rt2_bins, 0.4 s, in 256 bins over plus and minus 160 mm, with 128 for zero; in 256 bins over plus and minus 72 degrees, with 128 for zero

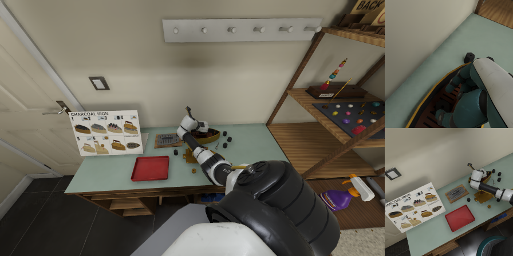R 499 -527 91, 37 -20 -91, -47 -88 0, 19, tips 15 23 124, 15 71 126, 6 44 74, -10 40 66, -22 39 59. Base. Camera 52 -58 761, 53 -46 -72, -66 -75 0

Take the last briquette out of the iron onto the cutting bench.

0 128 128 102 128 128 128 204 128 128 128 128 128 128 128 128 128 128 128 128 128 128 128 128 128 128
